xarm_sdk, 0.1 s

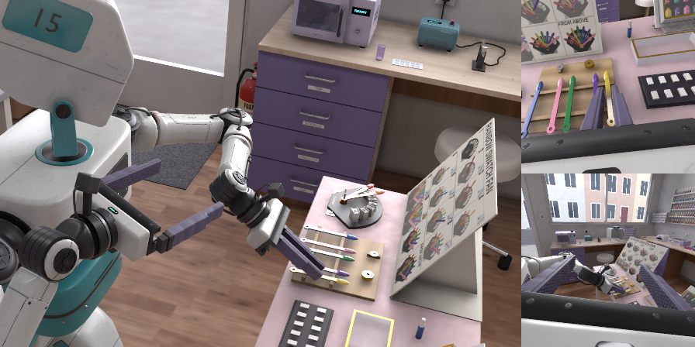R 326 -83 350, 39 92 -7, 91 -40 -12, 128. L 536 181 35, 80 1 -60, 1 -100 0, 16. Base. Camera 625 -940 963, -17 83 -53, 96 26 9
right.set_servo_cartesian([326.2, -82.8, 350.2, -120.2, -82.0, 7.0])
right.set_gripper_position(850)
left.set_servo_cartesian([535.8, 181.1, 34.9, -179.9, -53.0, 0.3])
left.set_gripper_position(103)
base.move(0.0, 0.0, 0.0)

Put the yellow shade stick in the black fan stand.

left.set_servo_cartesian([535.8, 181.1, 34.8, -179.8, -53.0, 0.2])
left.set_gripper_position(0)
